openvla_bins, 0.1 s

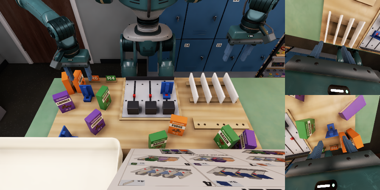R -250 -72 673, 1 64 77, -100 -1 2, 63. L 360 -147 647, 1 64 77, -100 1 1, 59. Base. Camera 1447, -1 -65 -76

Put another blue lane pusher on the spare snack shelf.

129 132 133 128 128 128 147 128 128 128 128 128 128 135 128 128 128
